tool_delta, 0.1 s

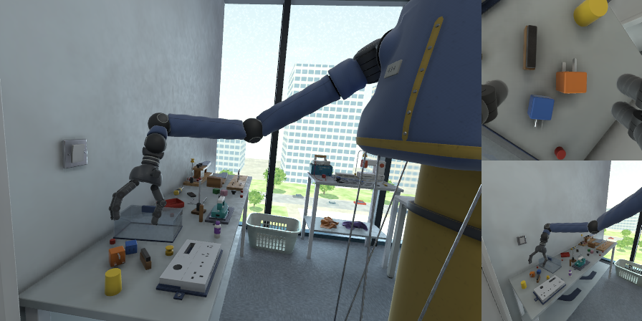R -326 322 725, -6 89 -45, -76 -33 -56, 105, tips 0 -65 177, 15 63 178, -15 63 178. Base. Camera 464, 1 15 99, 100 -7 0

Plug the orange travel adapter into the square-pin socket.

R500522518505503489501t500500500i500500500m500500500 B500500500
